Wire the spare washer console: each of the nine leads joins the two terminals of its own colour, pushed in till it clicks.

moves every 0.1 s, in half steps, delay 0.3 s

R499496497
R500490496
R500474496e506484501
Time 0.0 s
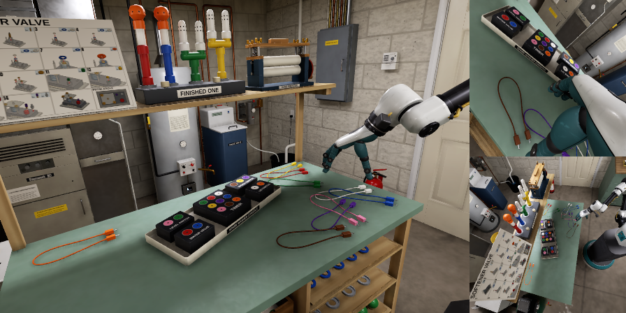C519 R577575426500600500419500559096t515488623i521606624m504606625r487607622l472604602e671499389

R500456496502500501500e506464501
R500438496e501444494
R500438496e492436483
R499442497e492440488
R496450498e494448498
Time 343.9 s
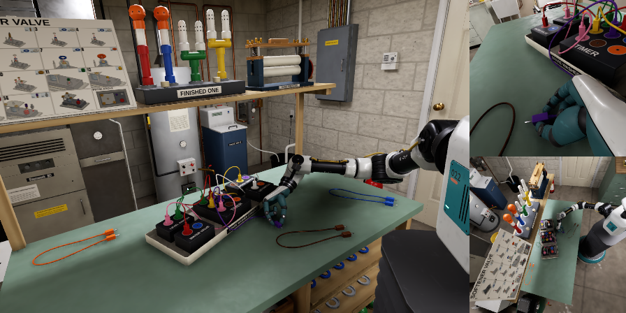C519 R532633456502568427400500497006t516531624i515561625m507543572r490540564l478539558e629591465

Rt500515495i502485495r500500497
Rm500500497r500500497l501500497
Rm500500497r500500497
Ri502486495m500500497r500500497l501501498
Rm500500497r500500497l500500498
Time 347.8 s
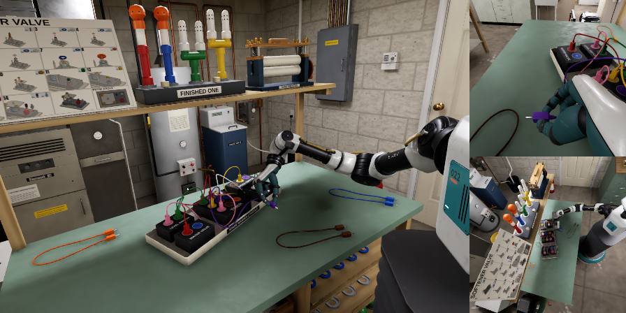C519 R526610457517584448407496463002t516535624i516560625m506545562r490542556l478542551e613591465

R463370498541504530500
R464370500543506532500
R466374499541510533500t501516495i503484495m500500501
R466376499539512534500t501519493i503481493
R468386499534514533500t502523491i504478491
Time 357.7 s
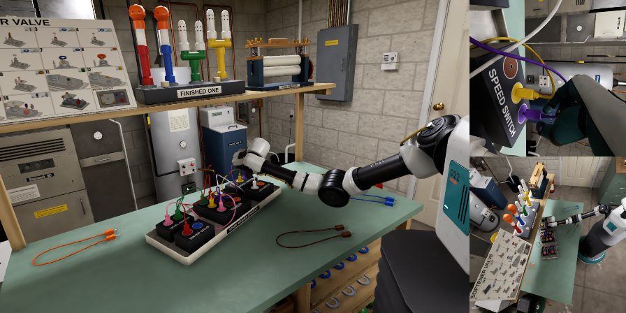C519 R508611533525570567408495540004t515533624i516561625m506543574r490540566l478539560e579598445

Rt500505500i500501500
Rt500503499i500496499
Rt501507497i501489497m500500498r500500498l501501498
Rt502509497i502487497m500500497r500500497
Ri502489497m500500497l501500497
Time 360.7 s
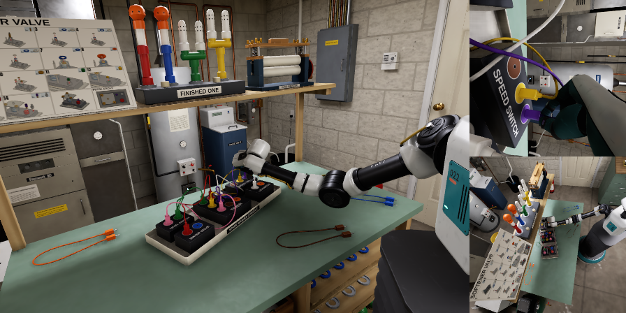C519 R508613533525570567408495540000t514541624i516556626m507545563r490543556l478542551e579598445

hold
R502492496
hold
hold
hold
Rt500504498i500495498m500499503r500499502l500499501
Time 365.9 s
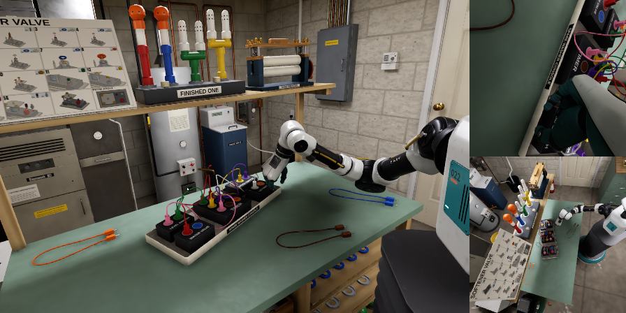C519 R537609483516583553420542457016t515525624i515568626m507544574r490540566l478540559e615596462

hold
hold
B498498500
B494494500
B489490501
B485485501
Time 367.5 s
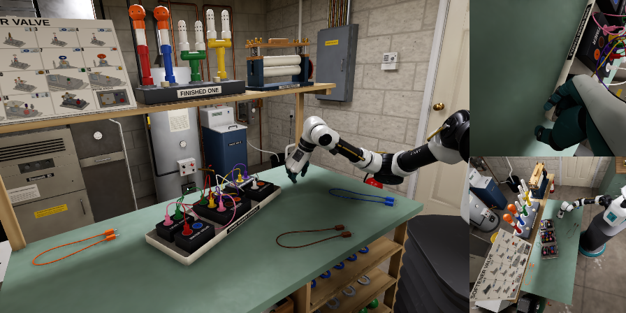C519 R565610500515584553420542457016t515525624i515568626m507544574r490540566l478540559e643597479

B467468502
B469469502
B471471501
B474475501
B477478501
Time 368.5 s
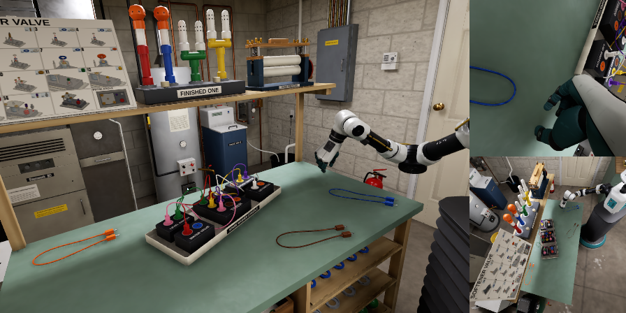C519 R598610520515583553420542456016t515525624i515568626m507544574r490540566l478540559e676597500

hold
R510500489489496490500
R528504480477490482500
R551506472461486473500
R564508462450486466500
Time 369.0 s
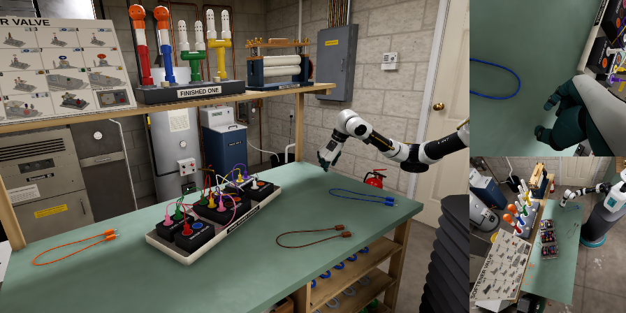C519 R600610521516584551422542455016t515525624i515568626m507544574r490540566l478540559e678597502

R569510456442488461500
R570512453439490463500
R571512452435492465500
R574514453433496469500
R576516452432502472500
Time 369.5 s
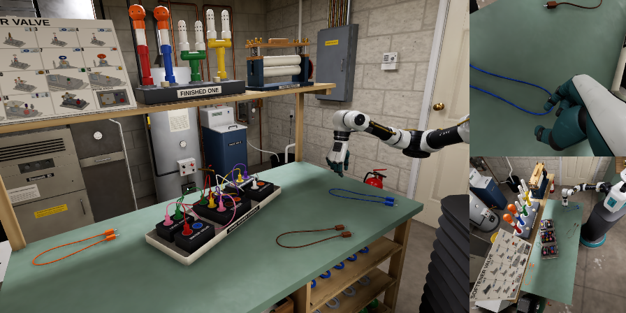C519 R614613512534591522438540432016t515525624i515568626m507544574r490540566l478540559e684586509

R575520454433506474500
R569528459442508480500
R556536465455508486500
R539540473473506491500
R524538482485502495500
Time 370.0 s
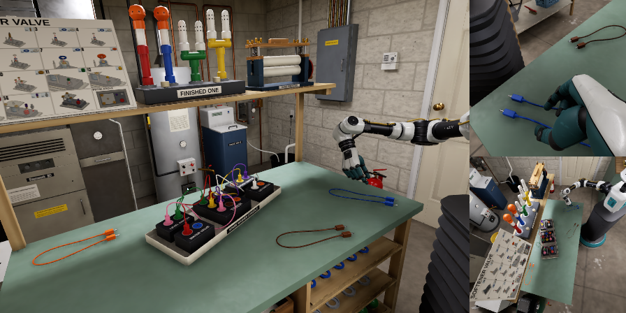C519 R632617499555579474445511417016t515525624i515568626m507544574r490540566l478540559e693575514

R511526491
R504510495500500500500
hold
hold
hold
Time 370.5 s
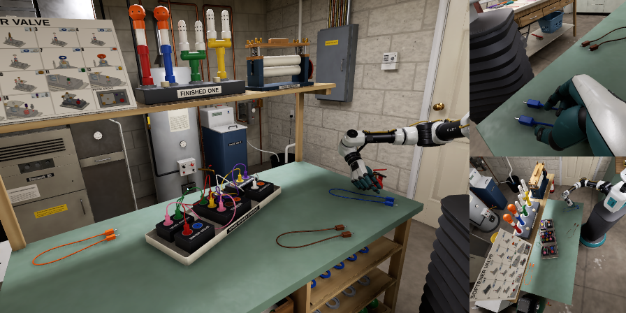C519 R640626494558570459443500418016t515525624i515568626m507544574r490540566l478540559e697577512

hold
hold
R500498500
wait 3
R511502491
R521508482
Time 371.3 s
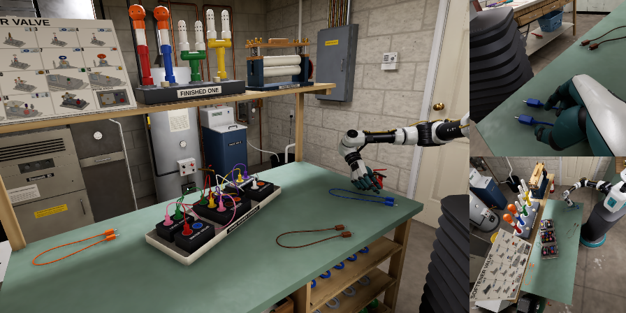C519 R640626495558571460443500418016t515525624i515568626m507544574r490540566l478540559e697577512

R530514476
R532516475
R527516478
R520516483
R512516490
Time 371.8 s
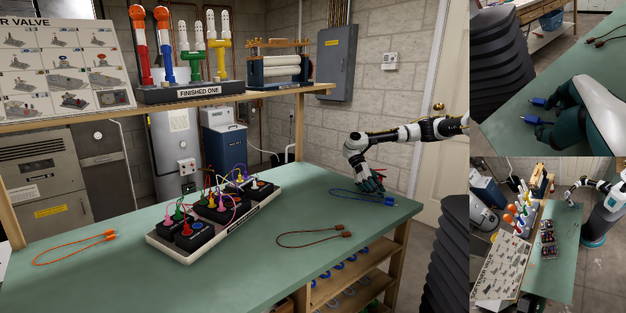C519 R644628492558571460443500418016t515525624i515568626m507544574r490540566l478540559e700572514

R509512492
R504506495
R502500496
hold
hold
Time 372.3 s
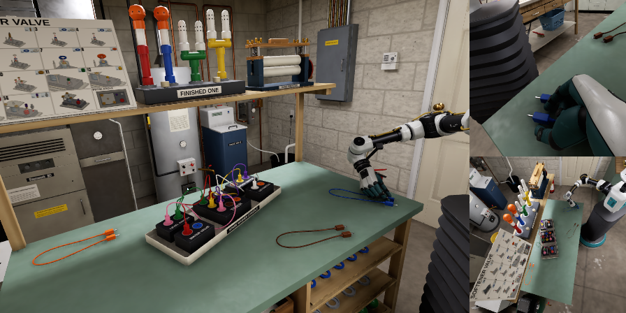C519 R648632489558571460443500418016t515525624i515568626m507544574r490540566l478540559e702567515

hold
Rt500505500i500495500
hold
Ri500494500
Rt500504500i500494500
Ri500494500
Rt500504500i501494500
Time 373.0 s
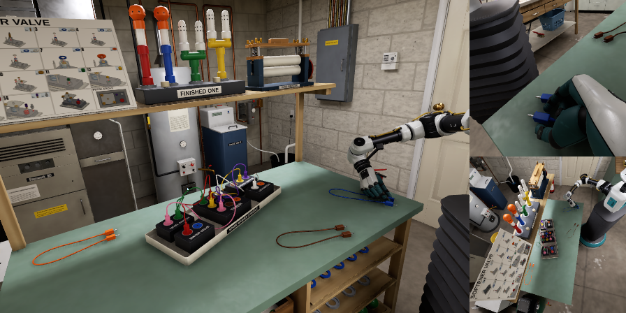C519 R648633489558571460443500418011t515528624i516564626m507544574r490540566l478540559e702567515

Rt500504500i501494500
Rt500503499i501495498
Rt500509497i501490496m500500497r500500498l501500498
Rt501514495i502486494r500500497
Rt501515495m500500497l501500497
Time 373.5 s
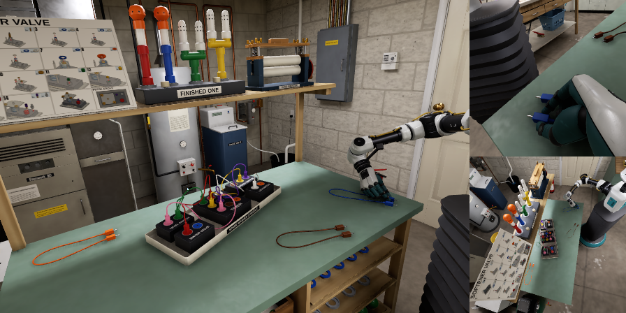C519 R648633489558571460443500418004t515532625i516558627m506544574r490540566l478540559e702567515

Ri503486495m500500497r500500497
Rm500500497r500500497l500500498
Rm500500497r500500497l500500498
hold
R499494498i501485494m500500497r500501497l500501498
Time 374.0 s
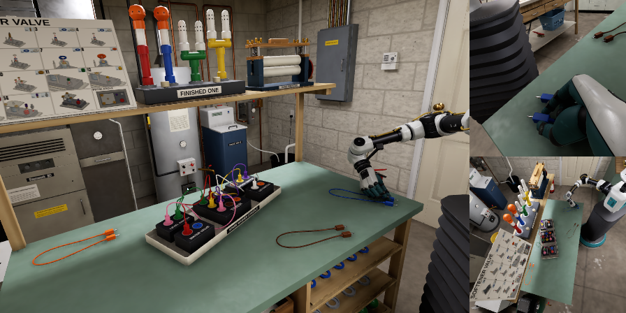C519 R648633489558571460443500418002t515533624i517557626m507544570r490540562l479540556e702568515

R490484504499500503500
R477472508499500506500m500500497r500501497l500501498
R456456505501500516500
R437442495501500528500m500501498r500501498l500501498
R421426479501500547500
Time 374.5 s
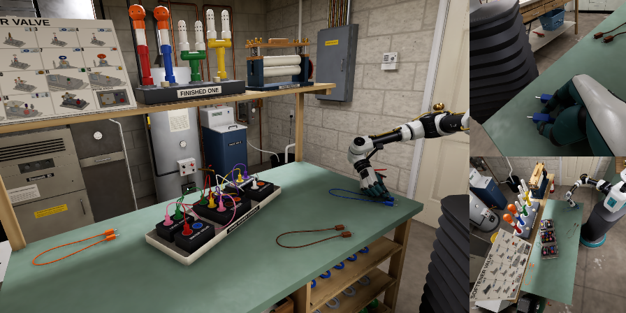C519 R647632489558571460443500418002t515533624i516557626m507544566r490541559l478541553e702567515

R410418463500498559500
R407410457500498567500m500500499r499502499
R407404455500498567500
R411398457501498565500
R414394458500498564500
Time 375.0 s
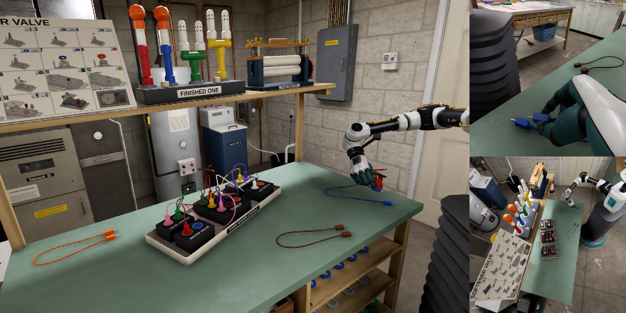C519 R631618487536585460446484417003t515533624i516557626m507545564r490542556l478542551e699558517

R418390460501498561500
R421390462502498558500
R425388465499496555500
R428386465500496552500
R428382465500496552500
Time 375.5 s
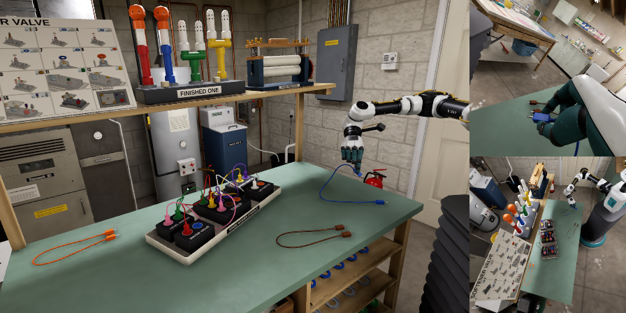C519 R606591476484591462466459416002t515533624i516557626m507545563r490543555l478542551e697549518

R431382466502496551500
R431380466501496549500
R432378467501496547500
R436376470500496545500
R439378470502498544500
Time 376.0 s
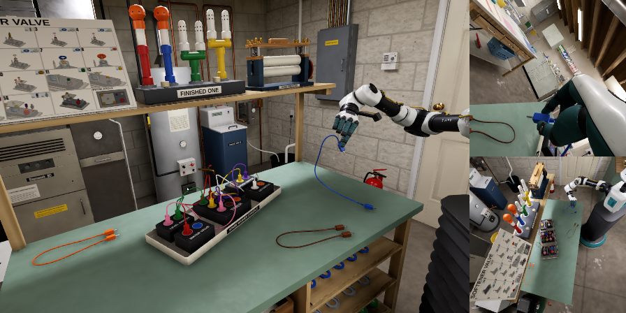C519 R589566469451578462487450414002t515533624i516557626m507545563r490543555l478542551e686567516

R444378472502498541500
R447380472501496539500
R454396477501496535500
R465418482501498528500
R483452487501500516500
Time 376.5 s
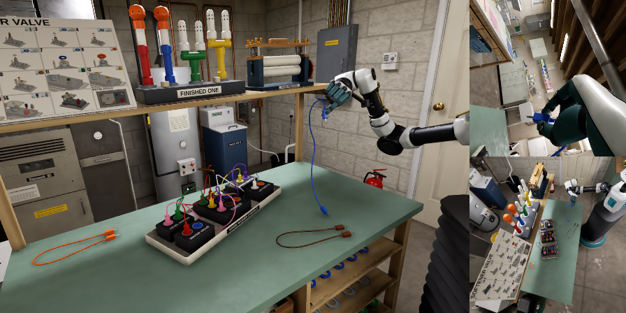C519 R572535462427556461509450414002t515533624i516557626m507545563r490543555l478542551e654579505

R496480493
hold
hold
hold
hold
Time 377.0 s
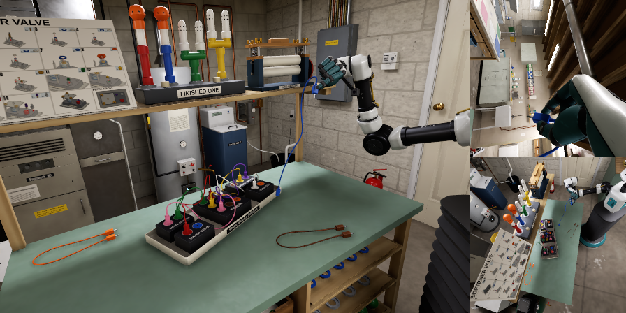C519 R564518459418541459520454414002t515533624i516557626m507545563r490543555l478542551e638575497

hold
R504496495
hold
hold
hold
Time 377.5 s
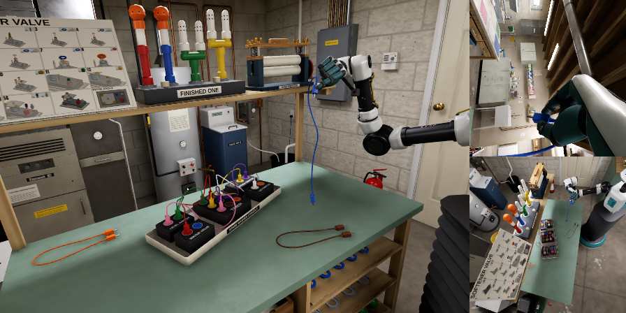C519 R564519459418541459519454414002t515533624i516557626m507545563r490543555l478542551e638575497

hold
hold
B502501502
B509506509
B519514519
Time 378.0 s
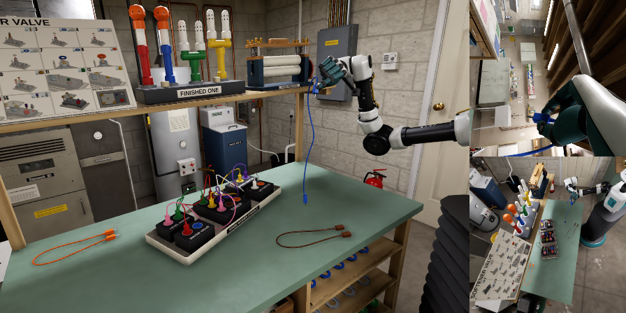C519 R565519459418541460519454414002t515533624i516557626m507545563r490543555l478542551e638575497

B528522529
B535529537
R488500491 B540533542
B543535545
B543534544
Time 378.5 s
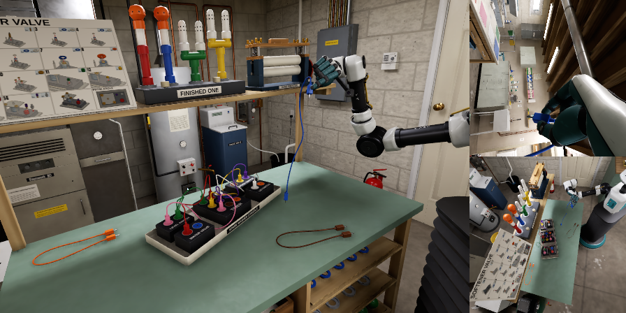C519 R556518450420541456524454415002t515533624i516557626m507545563r490543555l478542551e625575491

B539531541
B533526535
B525520527
B516513517
hold
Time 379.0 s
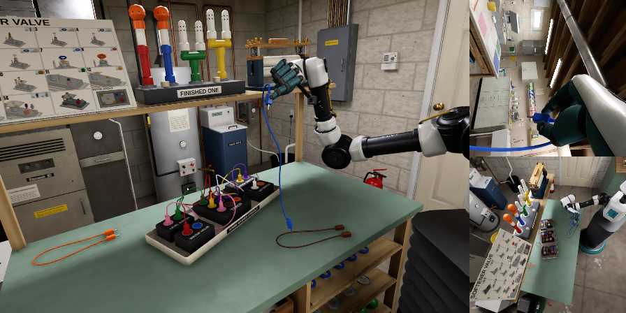C519 R521519415428541444537454419002t515533624i516557626m507545563r490543555l478542551e586575468

hold
hold
hold
hold
hold
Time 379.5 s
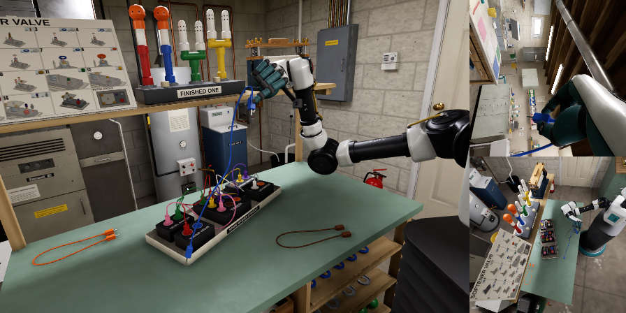C519 R513518403431541440541454421002t515533624i516557626m507545563r490543555l478542551e575574460

hold
hold
hold
hold
hold
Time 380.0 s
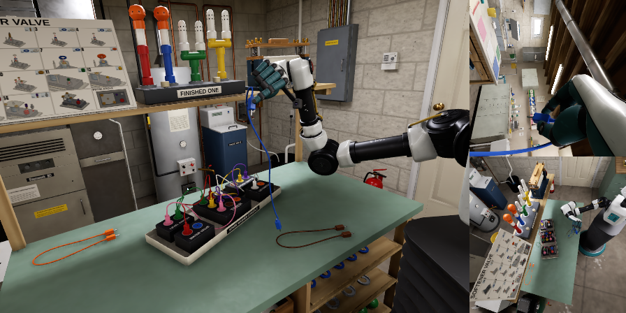C519 R512519403432541440541454421002t515533624i516557626m507545563r490543555l478542551e574575459

hold
R504506501
R508514504503502501500
R510520505503504501500
R509518503
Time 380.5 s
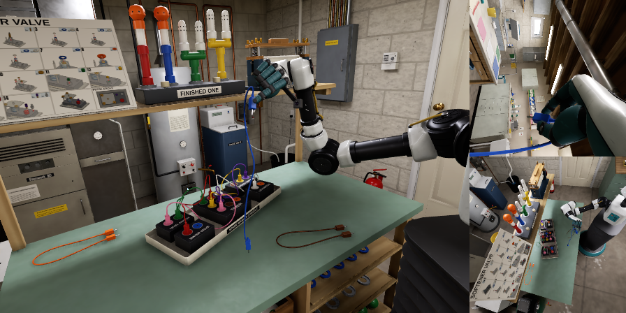C519 R513519403431541440541454421002t515533624i516557626m507545563r490543555l478542551e574575459

R506514500
R502510499
R501508497
R501508497
R503508497
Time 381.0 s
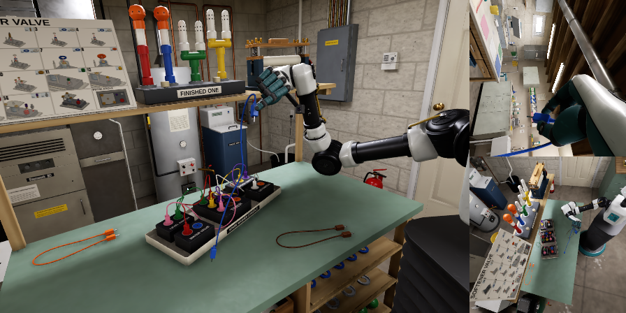C519 R514523405430541442540455420002t515533624i516557626m507545563r490543555l478542551e578577463

R503508497
R503508497
R501508497
R499508504502502499500
R497510516506506498500
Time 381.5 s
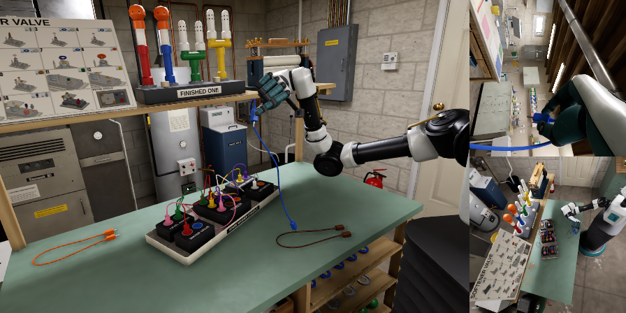C519 R514526405430541442540455420002t515533624i516557626m507545563r490543555l478542551e580579464

R492512534510510497500
R488516548513512496500
R485518557515514493500
R482520562517516493500
R482522569520520496500
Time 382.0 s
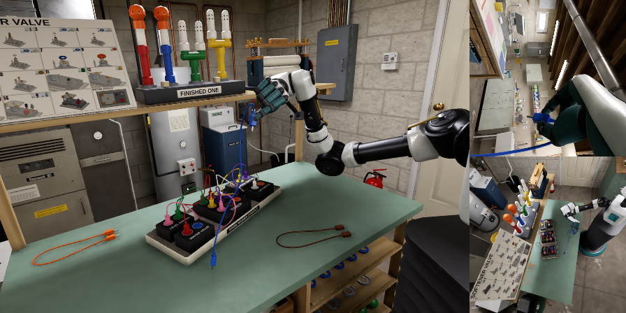C519 R512529408429544445536457418002t515533624i516557626m507545563r490543555l478542551e582579467

R478528576527524498500
R475538588534530500500
R472546595540534502500
R471554600544538505500
R469560600544538505500
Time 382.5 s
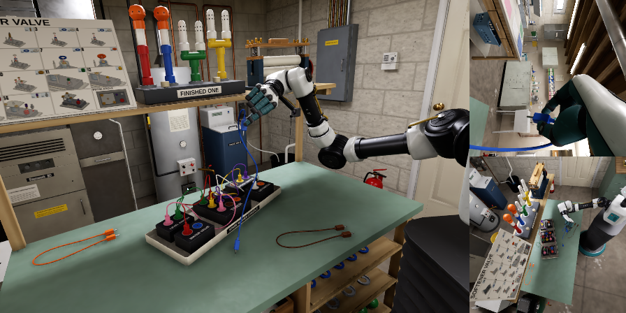C519 R507536426424554464522469407002t515533624i516557626m507545563r490543555l478542551e587575472

R470572596540540506500
R470582591535540506500
R475590586532538509500
R476594583530536509500
R479598578518530505500
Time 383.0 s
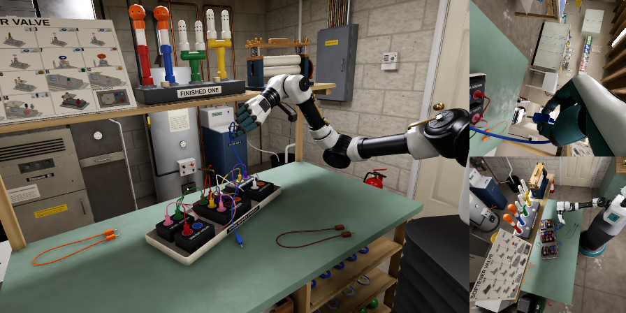C519 R499551452418557508492502400002t515533624i516557626m507545563r490543555l478542551e593577476

R479600574504524499500
R485598570481516492500
R489598564462510485500
R493592557452506482500
R494590546457504482500
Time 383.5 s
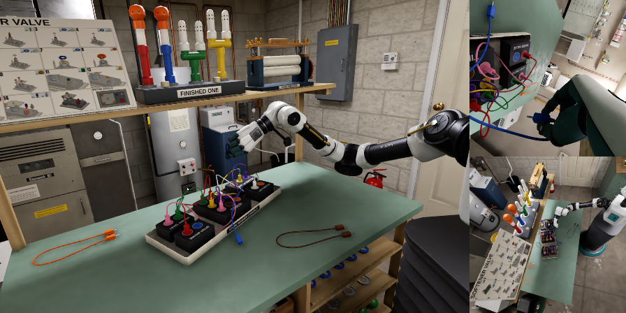C519 R493575474423550540465519408002t515533624i516557626m507545563r490543555l478542551e603586477

R491582530469504489500
R490576516484502495500
R494560506493500498500
R496544501
R499522498
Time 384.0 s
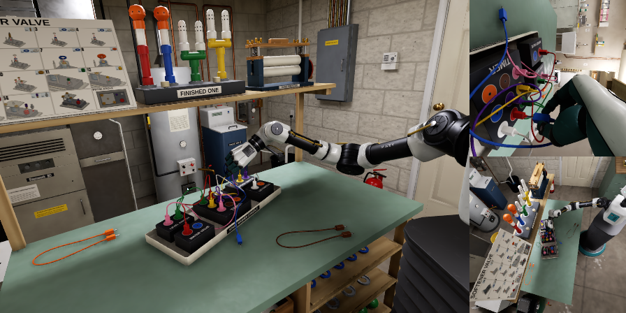C519 R490599487433570525460494408002t515533624i516557626m507545563r490543555l478542551e604586478

R501508497
hold
hold
hold
hold
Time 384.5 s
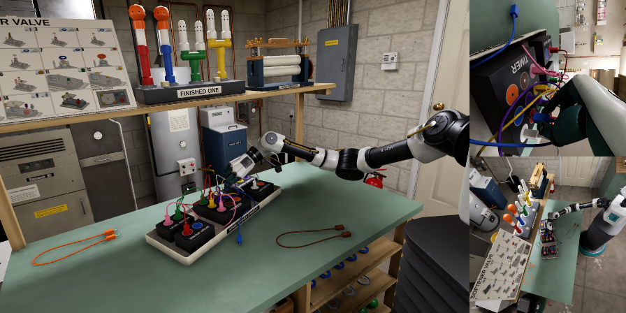C519 R489610488433571522460492409002t515533624i516557626m507545563r490543555l478542551e603589475

R501494497
R501492497
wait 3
R502508499498500501500
R504518501496500501500
R504520499
R504512499
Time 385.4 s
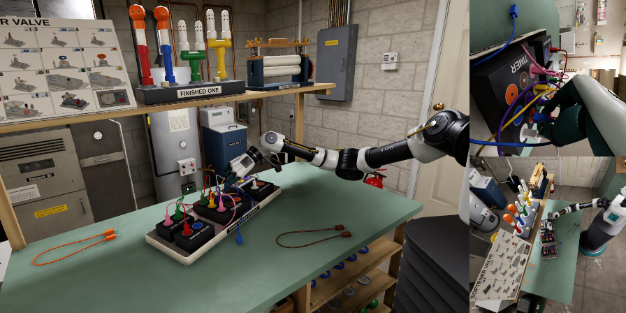C519 R489609488433571522460492409002t515533624i516557626m507545563r490543555l478542551e602589475

R501508497
R504508499
R504506499
R502504499
R502502499
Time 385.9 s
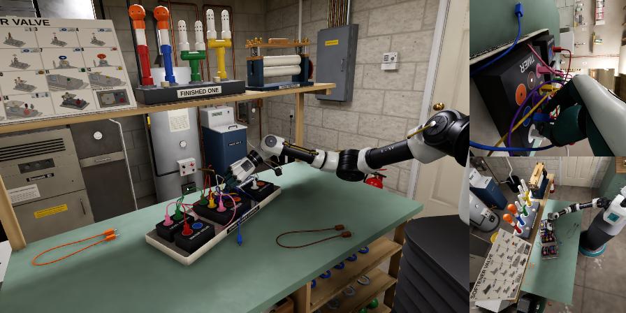C519 R489614489433571521460490409002t515533624i516557626m507545563r490543555l478542551e603591474

hold
hold
hold
Rt502522492i504477490r500500501
R501500497t504532486i507467482
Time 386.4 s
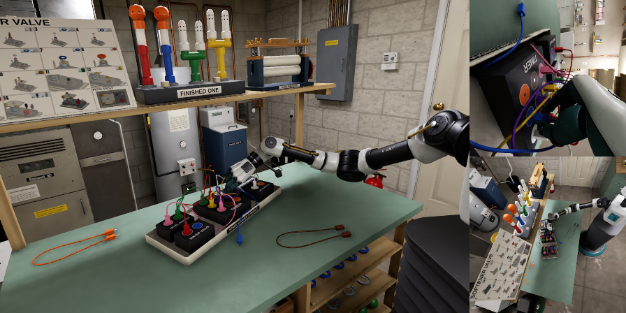C519 R489615489433571521461490409002t514533624i516557626m507545563r490543555l478542551e603591474

R502506499t504533485i507467481
R501514502i506466481
R503516503r500500499
R503516503
R502518506
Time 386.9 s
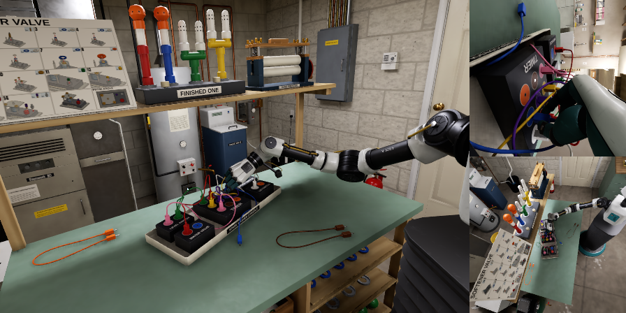C519 R489615489433571521461490409001t514534624i516556625m507545563r490543556l478542551e603591474

R502520506t506533485i507465481
R502520506
R501522508
hold
Ri508462480
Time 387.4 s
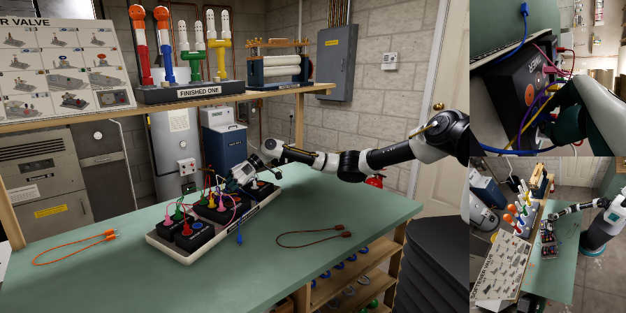C519 R489617489432571521461489409001t513535623i516557626m507545563r490543556l478542551e603591474

hold
hold
R499510503
R500502500
R499496498
R501490497
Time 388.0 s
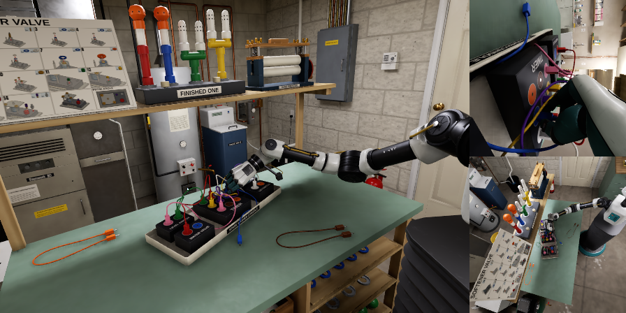C519 R490618489432570521461489409000t511538623i515560627m507545563r490543556l478542551e603591474

R501490497
hold
hold
hold
Rt505522491i505471487m500500502r500499502l500499501
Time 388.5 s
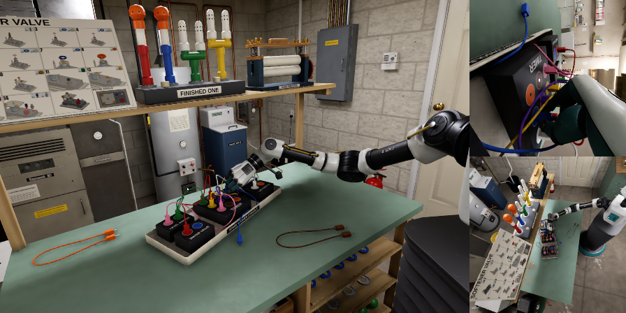C519 R490617489433571521461490409000t513537623i516559627m507545563r490543556l478542551e604591474

Rt503504498i501492496m500500504r500499503l501499503
Rt502490501i499508499m500498508r500498508l501498507
Rt502489501i499510499m500499509r500499505l501499505
Rt501489501i499511499
Rt500495500i499506499m499500502r500500502l500500502
Rt500499500i500501500m499500501
Rr500500502l500500502
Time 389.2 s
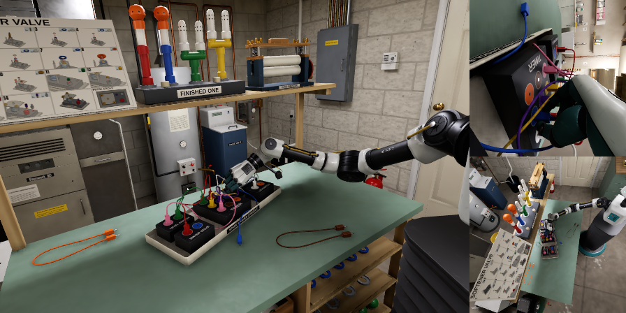C519 R490616489433571521460490409012t515528624i515566625m507543572r490541563l479540557e604591474

Rm500500501r500500502
hold
Rr500499501l501499501
R505494496
R511486494
R523474493
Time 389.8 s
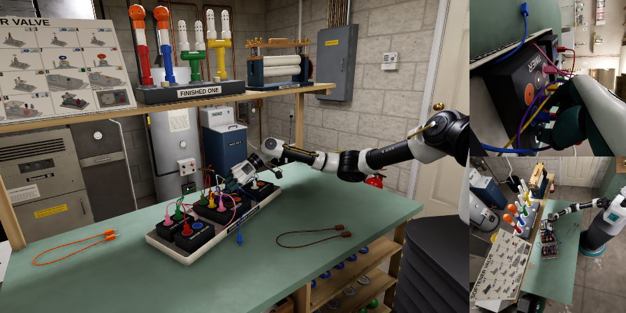C519 R490617489433571521460490409016t515525624i515569625m506543574r490541566l478539560e604591474

R536456488498502501500
R547440483
R544426473494508495500
R533418466488514489500
R516410457478522484500
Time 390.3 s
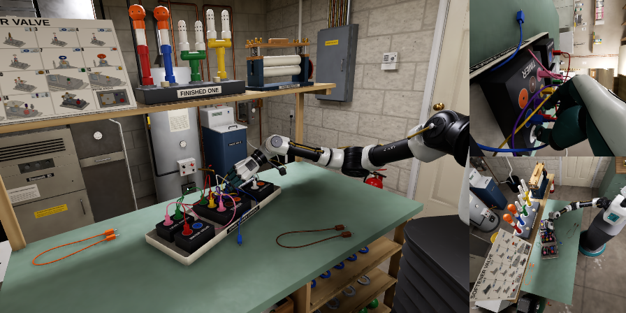C519 R494611488433571521460489409016t515525624i515569625m506543574r490540566l479539560e609589478

R503408451472530479500
R494410443467536475500
R493422439464542472500
R494440435459546469500
R495466432458548467500
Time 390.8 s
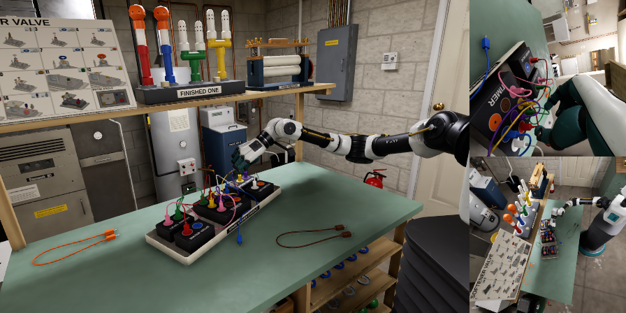C519 R500592479446581520444482419016t515525624i515569625m506543574r490540566l479539560e615579485

R495498430458548467500
R495526430456550466500
R496558434458548467500
R498582435458548467500
R500604441463542470500
